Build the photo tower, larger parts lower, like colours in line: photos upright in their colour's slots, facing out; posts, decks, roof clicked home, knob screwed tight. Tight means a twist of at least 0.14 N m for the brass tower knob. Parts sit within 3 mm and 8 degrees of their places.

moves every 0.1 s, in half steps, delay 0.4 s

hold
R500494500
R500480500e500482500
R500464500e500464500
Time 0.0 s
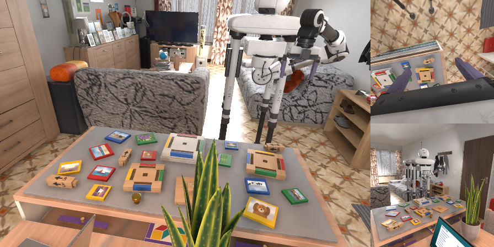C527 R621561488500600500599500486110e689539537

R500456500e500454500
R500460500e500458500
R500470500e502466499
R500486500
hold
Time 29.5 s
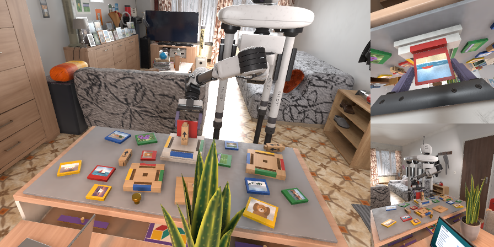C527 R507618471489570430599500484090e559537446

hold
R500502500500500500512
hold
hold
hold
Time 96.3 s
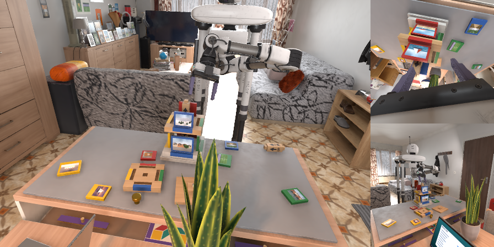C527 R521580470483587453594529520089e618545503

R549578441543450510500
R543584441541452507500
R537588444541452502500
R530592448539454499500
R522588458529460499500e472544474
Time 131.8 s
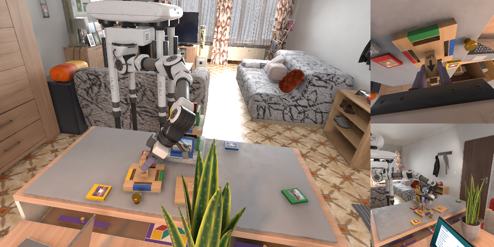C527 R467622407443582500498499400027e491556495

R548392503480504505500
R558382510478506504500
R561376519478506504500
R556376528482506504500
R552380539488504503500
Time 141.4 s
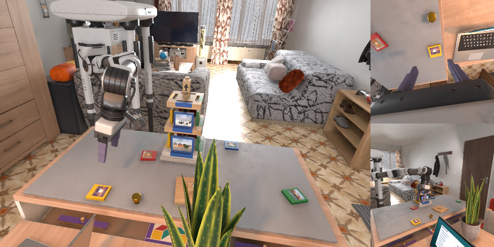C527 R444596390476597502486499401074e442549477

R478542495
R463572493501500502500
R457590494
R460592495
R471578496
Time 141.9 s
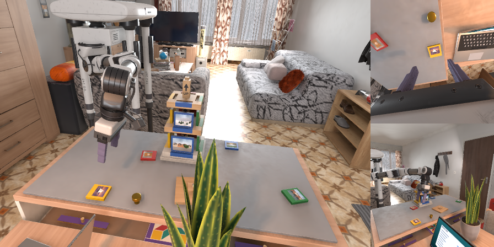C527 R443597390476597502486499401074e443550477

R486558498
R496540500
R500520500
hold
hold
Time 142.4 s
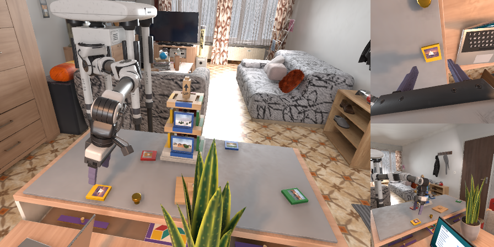C527 R434618389476597503486499401074e444559477

hold
R499514498499500498500
R499528498
R500540500
R500542500
R500540500
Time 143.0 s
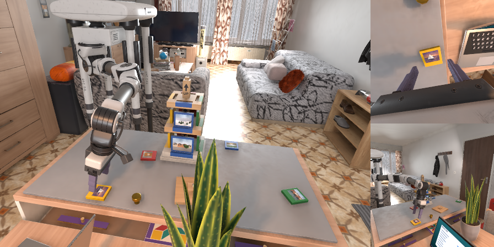C527 R434623388476597502486499401074e445561477

R500532500
R500522500
R500514500500500500460
R500506500500500500460
R500502500500500500460
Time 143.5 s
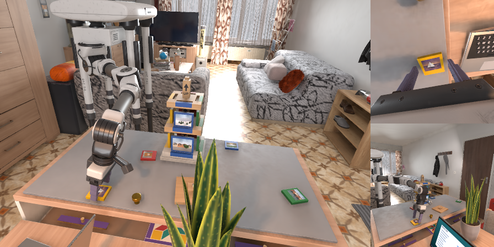C527 R434633388476597502486499401074e444566477

R500498500500500500460
R500498500500500500460
R500498500500500500490
R500496500500500500490
R500480500500500500490
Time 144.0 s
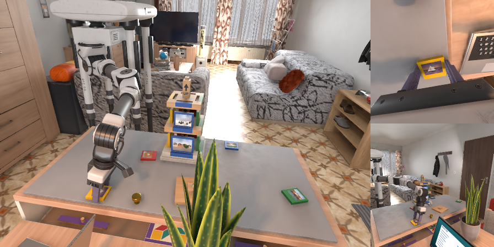C527 R434636388476597502486499401059e444568476

R503460501499500498500
R508446503488500490500
R515440508477500480500
R525430515468498471500
R532422520461494466500
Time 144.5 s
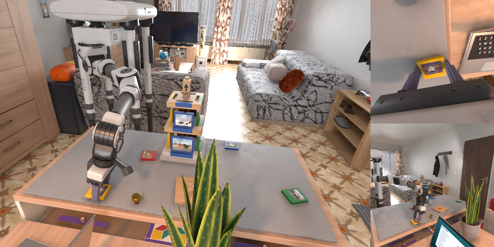C527 R434633388476597502486499401059e444567477

R536412523458492460500
R539408525457490457500e530414585
R541408525460486455500e525446575
R542412522466484457500e524480558
R536426516475484463500e517498534
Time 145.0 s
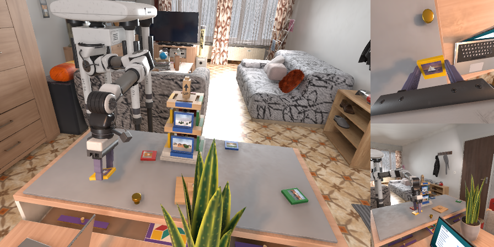C527 R440616392500597477487477404059e456550491

R528448511484488472500e510506515
R516474506492492484500e503502505
R507490501
hold
hold
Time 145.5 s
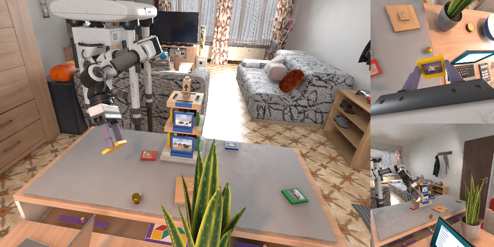C527 R450594397537580452485454412059e462538508

hold
hold
R500502500
hold
R501502502
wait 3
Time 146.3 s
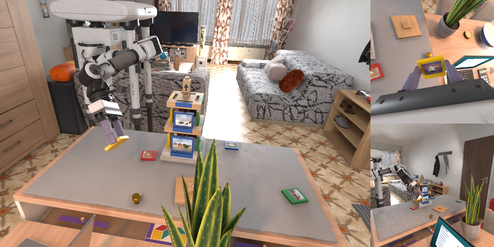C527 R451592398542577451485453413059e463538509

B497500500
B487500499
B472500499
B457500499
B446500498
B440501497
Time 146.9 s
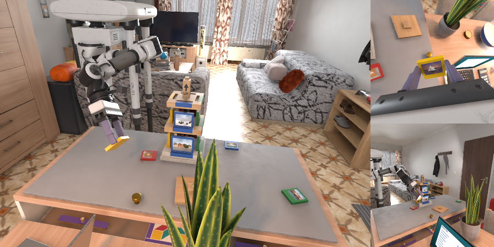C527 R451592398542577452485453413059e463538509

B438501497
B439500498
B445500498
B454500499
B467500499
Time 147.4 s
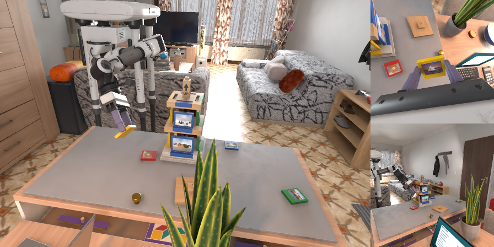C527 R453592420542577451484453413059e466538531

R500504496 B481500499
hold
hold
hold
hold
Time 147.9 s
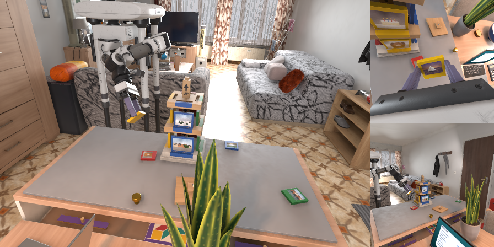C527 R457592446541577451484453413059e470538557

hold
hold
hold
hold
hold
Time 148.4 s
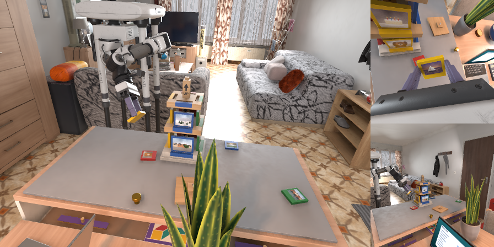C527 R457592447541577451484453413059e470538558

R512484505502498490500e500500500
R528464511506496479500e499498498
R547440519511494463500e494490496
R565422524516492450500e493494490
R580408528520488441500e491494486
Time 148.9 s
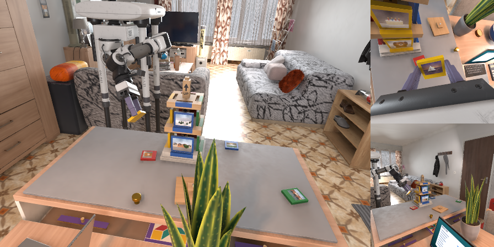C527 R457592447542577451483453413059e470538558

R590402530522484436500e486482485
R596400529523482433500e475460485
R595408525523480438500
R578444518520482450500
R554486510514484464500
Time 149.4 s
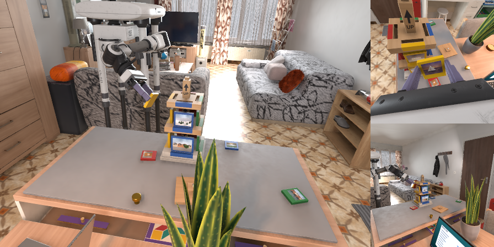C527 R473574453572559464475473407059e469537557

R529518504506492481500
R510528502
R501520502499500498500
hold
hold
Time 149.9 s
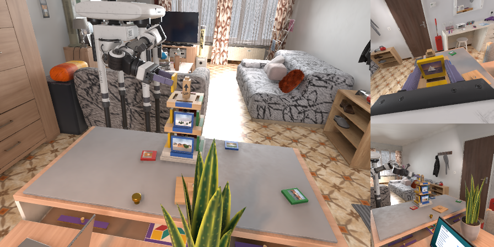C527 R492559457595525484484499401059e463530552

hold
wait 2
R499500498
R497498499
hold
hold
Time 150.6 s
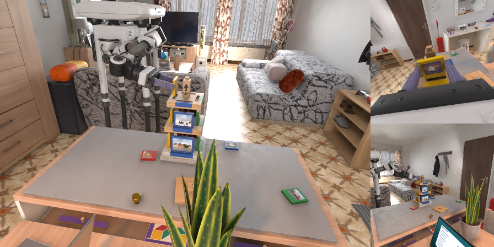C527 R493563457596524484484499401059e464532551

hold
R502502499502500499500
R502504499
R502508499
R500512500
R500514500
R500512500
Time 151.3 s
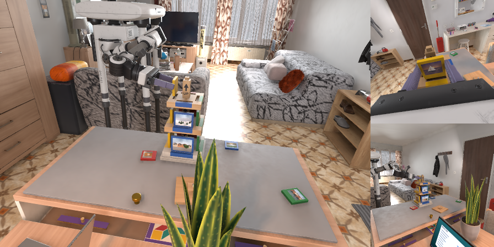C527 R493563457596524484484499401059e463532551

R500514500
R500514500
R500514500
R501510502
hold
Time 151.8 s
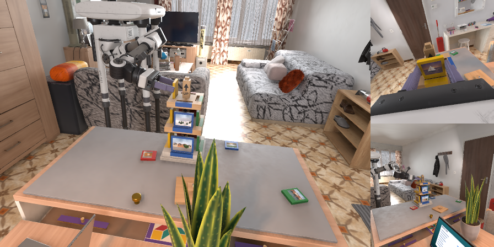C527 R493565457596524484484500401059e464533551

hold
hold
R499500498500500500512
hold
hold
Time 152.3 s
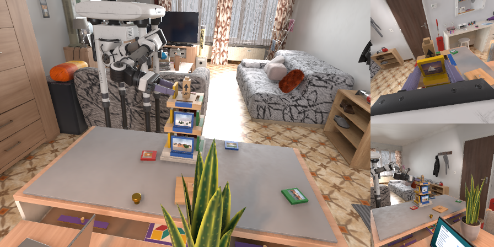C527 R493568457596524484484500401059e464534550

hold
R498498501
R486488503
R470482501501500502500
R452506492501496511500
R444544481500494522503
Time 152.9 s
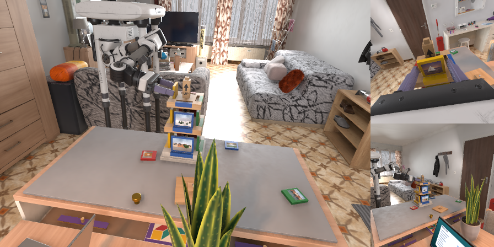C527 R493568457596524484484500401071e464534550

R445588469501492533500
R450618462501488539500
R448632461502486541500
R444634463504488540500e471560445
R446630466504488540500e467550450
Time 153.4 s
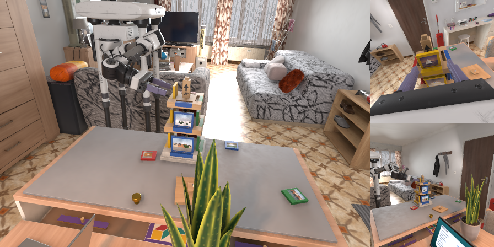C527 R484570456594531486486499401071e462535546

R449622469502488537500
R465606479501492526500
R483584488501498515500
R494556496
R497536499
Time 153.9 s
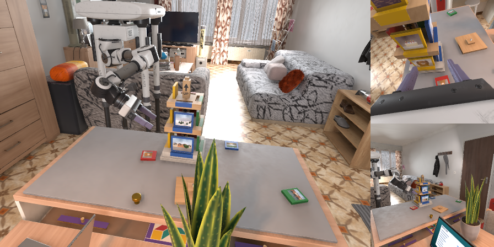C527 R470602446578563498498499400074e456552531

R500518500500500500500
hold
hold
hold
R499512498
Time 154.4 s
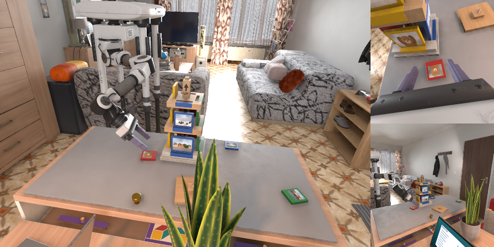C527 R465622443569572501502500400074e452563527

R498528496
R499540498499500498500
R500542500
R500540500
R500532500
R500520500
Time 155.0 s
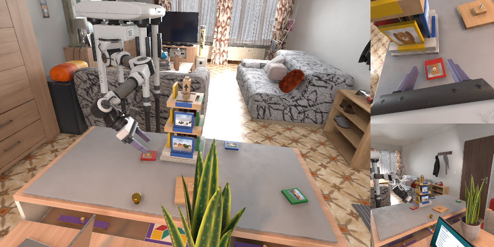C527 R465626443569572501502500400074e452565526

R500514500500500500460
R500506500500500500460
R500502500500500500460
hold
R502500499500500500460
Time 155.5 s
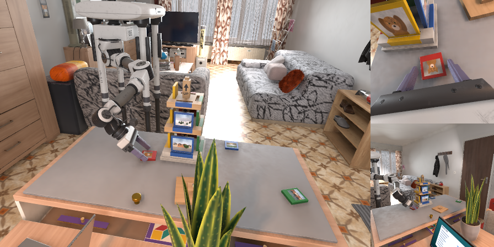C527 R465635443570572501502499400074e451570526

R502500499500500500490
R500496500500500500490
R498480501500500500490
R499460503499500503500
R497438508494494516500
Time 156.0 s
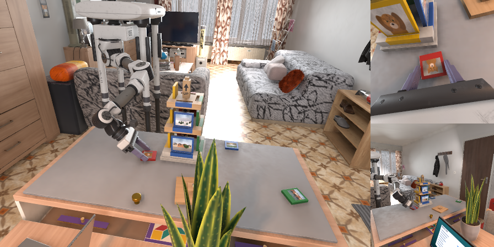C527 R465635443570572501502499400058e451570526

R495420518488488530500
R493402530481480538500
R492392544478472542500
R496386551481466543500
R500386555483464542500e540446565
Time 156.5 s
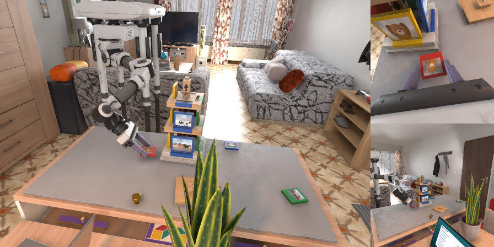C527 R465628443566575501503498400058e453566527

R505390556482462540500e535434572
R510388557481458538500e530432576
R516390557480454536500e529450577
R524394555477452536500
R533400550476450534500
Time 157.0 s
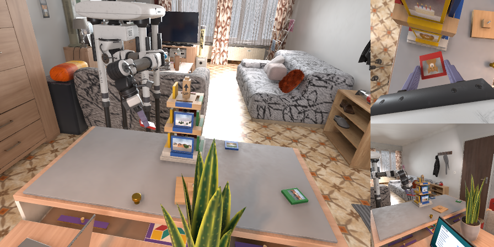C527 R463600454536593498530487406058e465555543

R544402545474450533500
R558412536468450531500
R571424528464448531500
R586442512459450531500
R598460497455454531500
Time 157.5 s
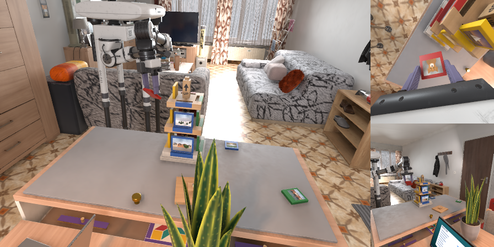C527 R468572469507599487569486429058e473543562

R605488478453462527500
R601510466454470525500
R575530468461484517500
R546542475470496508500
R517542485482500500500
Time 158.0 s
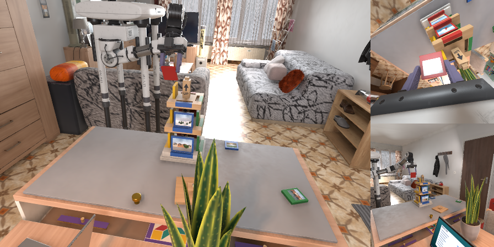C527 R488554474491589455595494470058e479546579

R504532494493500499500
R499518498
R498508501
hold
hold
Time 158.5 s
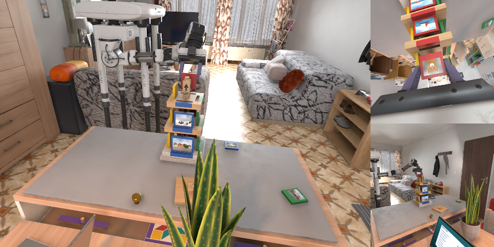C527 R505560467488569429599501484058e482562583

R500502500
R500504500500502500500
R500506500
R500508500
R500510500
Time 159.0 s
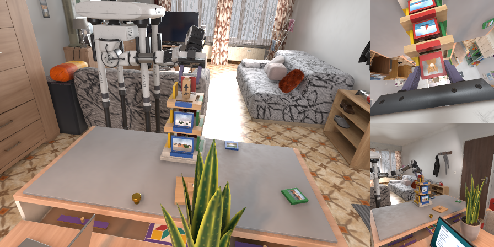C527 R505563467488569429599501484058e482563584

R500512500
R500514500
R500514500
R500512500
R500510500
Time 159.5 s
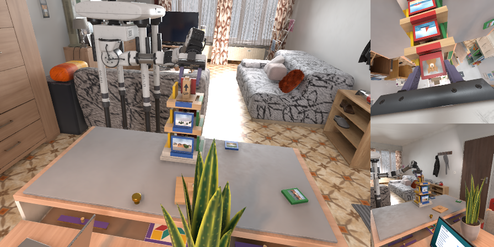C527 R505565467487569429598501483058e482564584

hold
hold
hold
R500500500500500500512
hold
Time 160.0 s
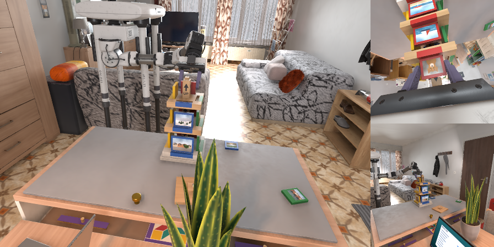C527 R505568467487569429599500483058e482566585

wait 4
R502494508500500500503
R503482521
R507474541503504501500
R508474563506510499500
R503488565511516499500e502492521
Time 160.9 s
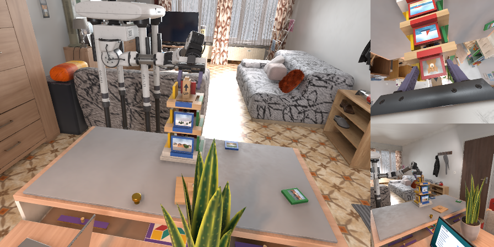C527 R505568467487569429598500483070e482567585

R490506547513522498500
R485516525510518497500
R489512510
hold
R500500500501502502500
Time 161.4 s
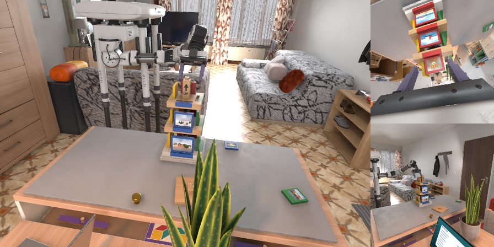C527 R506563479483572432597501477073e483564591

hold
R499500498500500500500
R500500500
B501502500
B502505500
